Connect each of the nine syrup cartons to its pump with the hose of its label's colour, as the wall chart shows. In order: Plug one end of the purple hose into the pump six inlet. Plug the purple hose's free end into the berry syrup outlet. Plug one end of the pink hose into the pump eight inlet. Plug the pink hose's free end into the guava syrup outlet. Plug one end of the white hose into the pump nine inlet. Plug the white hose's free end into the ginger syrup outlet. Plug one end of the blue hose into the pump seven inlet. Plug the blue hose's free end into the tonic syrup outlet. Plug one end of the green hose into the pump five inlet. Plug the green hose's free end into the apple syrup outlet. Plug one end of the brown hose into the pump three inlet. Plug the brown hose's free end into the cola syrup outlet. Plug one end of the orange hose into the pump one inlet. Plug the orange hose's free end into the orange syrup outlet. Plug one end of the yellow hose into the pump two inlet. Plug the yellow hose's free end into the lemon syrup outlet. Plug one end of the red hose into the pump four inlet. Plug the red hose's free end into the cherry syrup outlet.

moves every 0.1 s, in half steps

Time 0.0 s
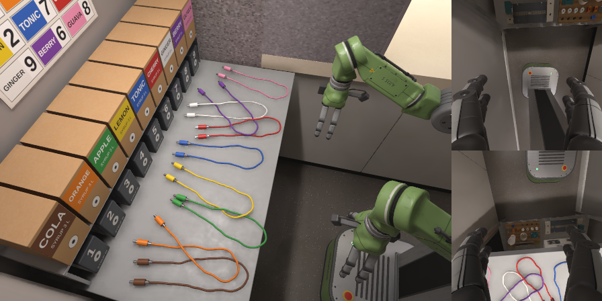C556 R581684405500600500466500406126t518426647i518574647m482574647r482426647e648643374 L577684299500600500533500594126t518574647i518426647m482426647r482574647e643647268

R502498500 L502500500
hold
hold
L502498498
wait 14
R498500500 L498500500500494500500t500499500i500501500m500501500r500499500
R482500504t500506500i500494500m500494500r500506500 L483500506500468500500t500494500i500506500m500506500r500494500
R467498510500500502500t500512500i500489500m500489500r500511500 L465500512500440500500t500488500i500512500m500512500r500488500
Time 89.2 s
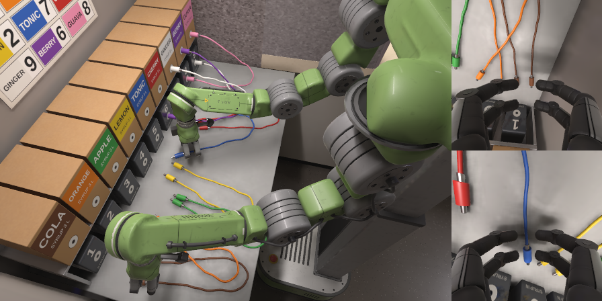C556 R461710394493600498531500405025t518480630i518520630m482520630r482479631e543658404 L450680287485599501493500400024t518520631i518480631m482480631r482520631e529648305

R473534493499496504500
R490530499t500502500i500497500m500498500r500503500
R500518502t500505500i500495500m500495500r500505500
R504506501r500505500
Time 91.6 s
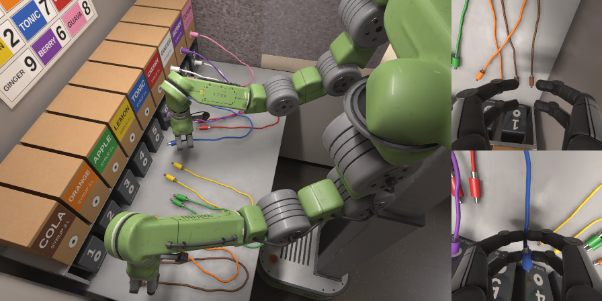C556 R459695393490599498521500402000t518491630i518506630m482513630r482486630e539654403 L450680287485599501493500400024t518520631i518480631m482480631r482520631e529648305

R505402509501540496500
R503400512501550496500
R494406513500552496500
R476418517500550498500
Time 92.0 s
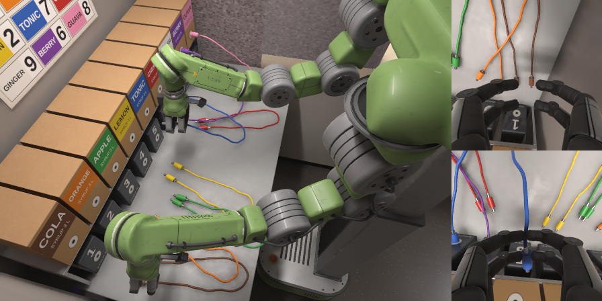C556 R458675396492600501486500401000t518491630i518506630m482513630r482486630e535644403 L450680287485599501493500400024t518520631i518480631m482480631r482520631e529648305

R462440521500538498500
R460472517500518498500
R469494512
R485500506
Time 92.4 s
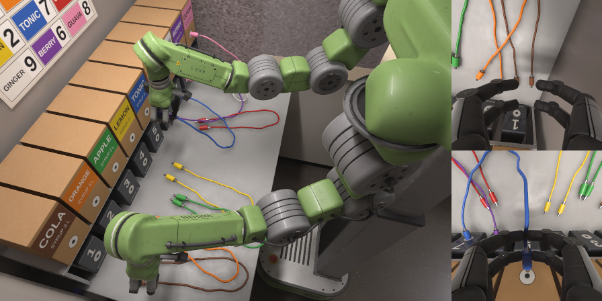C556 R450670399494600502474500404000t518491630i518506630m482513630r482486630e526636403 L450681287485599501493500400024t518520631i518480631m482480631r482520631e529648305

R497496504
hold
hold
hold
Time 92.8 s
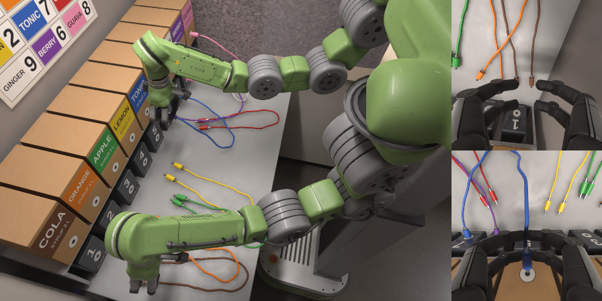C556 R449670399493600502474500404000t518491630i518506630m482513630r482486630e525636403 L450680287485599501493500400024t518520631i518480631m482480631r482520631e529648305

hold
R496502502500504500500
R492502503500506498500
R493502505
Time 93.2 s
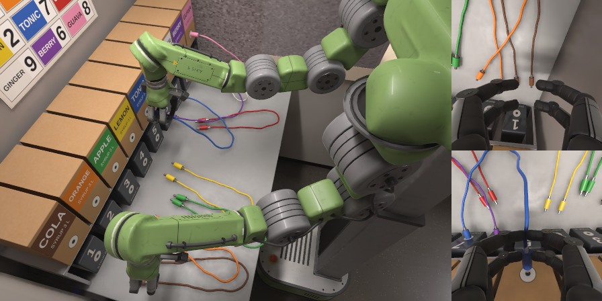C556 R448670399494600502471501404000t518491630i518506630m482513630r482486630e524636403 L450680287485599501493500400024t518520631i518480631m482480631r482520631e529648305

R495500505e492486503 Le498502500
R494498503
R494498503
R493500505
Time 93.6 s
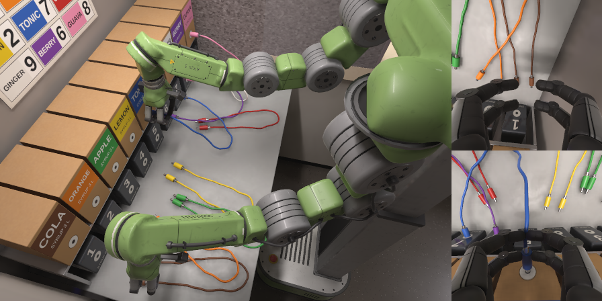C556 R446671400495600502471501404000t518491630i518506630m482513630r482486630e523634404 L450680287485599501493500400024t518520631i518480631m482480631r482520631e529648305

R491498505
R491498505m500474481
R489498507
R487498508
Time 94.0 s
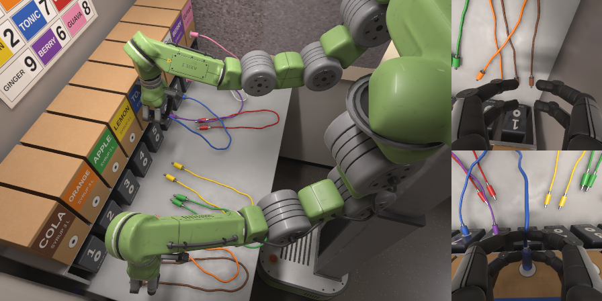C556 R444671400495600502471500404000t518491630i518506630m482513629r482486630e521633404 L450680287485599501493500400024t518520631i518480631m482480631r482520631e529648305

R485496508
R483496508
R481498508
R485498508
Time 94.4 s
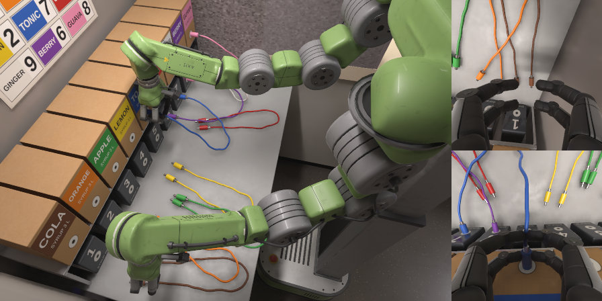C556 R442671401494600502471500404000t518491630i518506630m482513629r482486630e519632404 L451680287485599501493500400024t518520631i518480631m482480631r482520631e528648305

hold
R497498504
R504498503
hold
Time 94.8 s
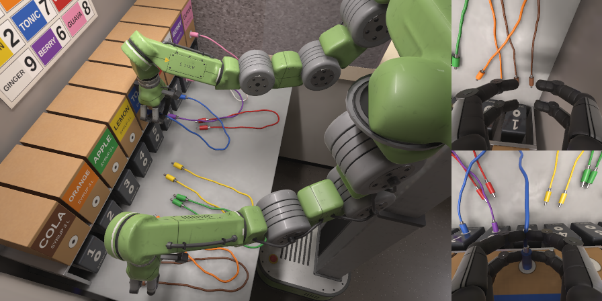C556 R442671401494600502471500404000t518491630i518506630m482513630r482486630e519632404 L450681287485599501493500400024t518520631i518480631m482480631r482520631e528648305

hold
hold
hold
R504498501i500473478
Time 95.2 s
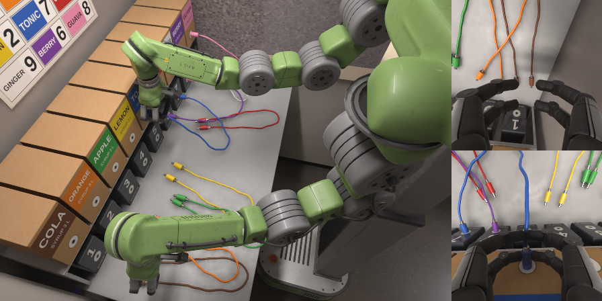C556 R443670401494600502471500404000t518491630i518506630m482513630r482486630e520632404 L450680287485599501493500400024t518520631i518480631m482480631r482520631e529648305

R506498501t500512491i500481485m500481487r500521487
Rt500499498i500498496m500495496r500507496
R508496501t500490500i500512500m500505500r500495500
R524478497t500488501i500514501m500507501r500493501
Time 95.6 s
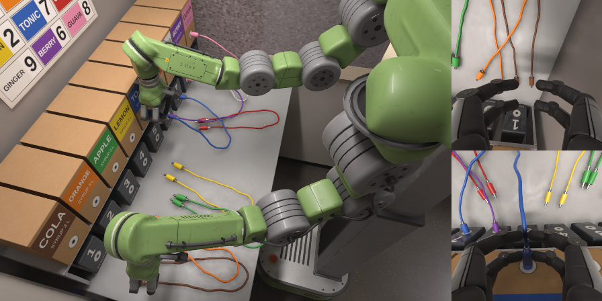C556 R443670401494600502471501404009t518486629i518511629m482516629r482485629e520633404 L450680287485599501493500400024t518520631i518480631m482480631r482520631e529648305

R543460489t500489501i500515501m500507501r500492501
R568466477500502500500t500496501i500507501r500495501
R585488467502502500500t500504500i500498500m500498500r500503500
R578516450502502498500t500507499i500495499m500496499r500504499
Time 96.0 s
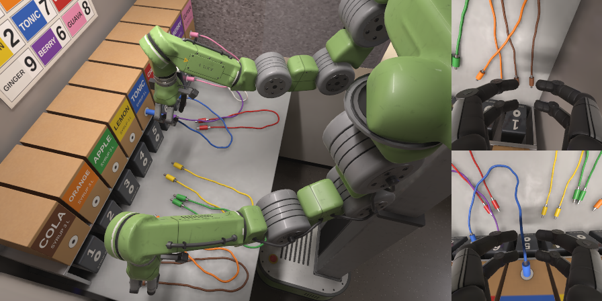C556 R458665395493600503470501405023t518481631i518520631m482520630r482480630e531633402 L450680287485599501493500400024t518520631i518480631m482480631r482520631e529648305

R560534434502504498500t500512495i500487494m500487494r500513494
R543548422502504498500t500501500i500497500m500497500r500502500
R530554420502502498500t500503499i500492497m500493497r500507497
R526558418502502498500t500496503i500504503m500504503r500496503
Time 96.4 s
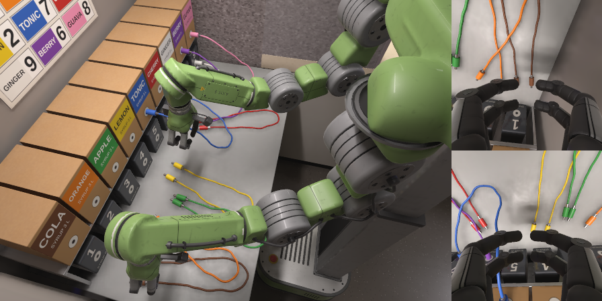C556 R466676378494600505468503405009t518487629i518512628m482512628r482487628e538642396 L450680287485599501493500400024t518520631i518480631m482480631r482520631e528648305

R524556418502502500500
R524556420502502502500m500504503r500496503
R524556420500504502500
R524556420
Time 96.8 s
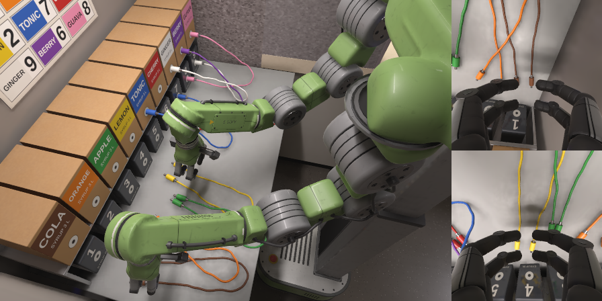C556 R470689360494600507466505406016t518484631i518516630m482516631r482484631e540651388 L450680287485599501493500400024t518520631i518480631m482480631r482520631e529648305

R523558423500502500500
R521560427500502502500
R520560433500502502500
R518548451
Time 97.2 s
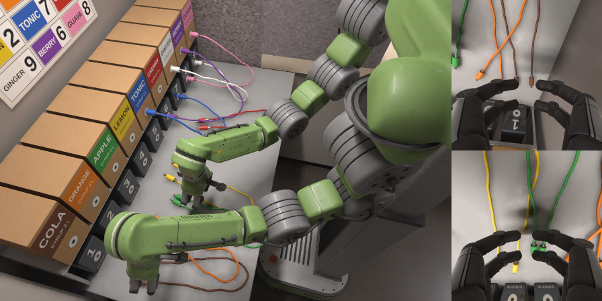C556 R474702344494599509464506407016t518484631i518516630m482516631r482484631e541656381 L450680287485599501493500400024t518520631i518480631m482480631r482520631e529648305

R512534470
R504520487
R500510500
hold
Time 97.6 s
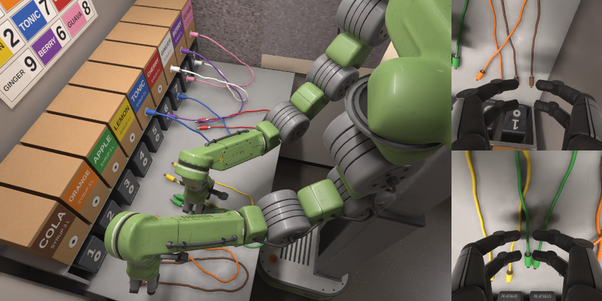C556 R475706342494599508464506407016t518484631i518516630m482516631r482484631e542657379 L450680287485599501493500400024t518520631i518480631m482480631r482520631e529648305

hold
hold
R479514511500502500500
R460532519
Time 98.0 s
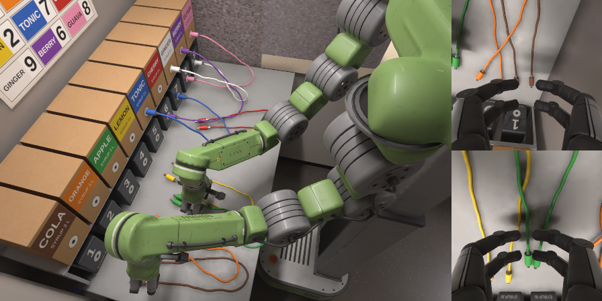C556 R471708343494599508464506407016t518484631i518516630m482516631r482484631e541657379 L450680287485599501493500400024t518520631i518480631m482480631r482520631e529648305

R468542516
R485540508
R497524504
hold
